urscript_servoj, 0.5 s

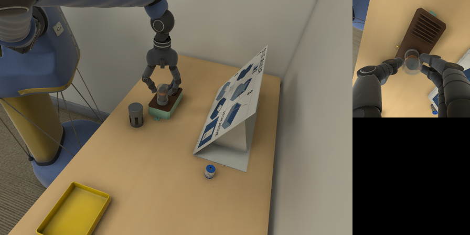R joints -34 127 41 128 -71 23 158, 582 -361 117, 0 0 -100, 100 -5 0, 39, tips 0 -31 177, 15 30 179, -15 31 179. Torso joints 499. Base. Camera 524 -1115 686, 12 71 -69, 99 -12 5
servoj([-0.6008, 2.2218, 0.7159, 2.2357, -1.2370, 0.4034, 2.7631])
rq_move(190)
set_thumb([0.000, -0.031, 0.177])
set_index([0.015, 0.030, 0.179])
set_middle([-0.015, 0.031, 0.179])
set_torso([0.499])
set_base([0.000, 0.000, 0.0000])

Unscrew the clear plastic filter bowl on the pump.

servoj([-0.5818, 2.2284, 0.6911, 2.2413, -1.2200, 0.4009, 2.4266])
rq_move(220)
set_thumb([0.000, -0.007, 0.167])
set_index([0.015, 0.011, 0.172])
set_middle([-0.015, 0.011, 0.172])
set_base([0.000, 0.000, -0.0001])
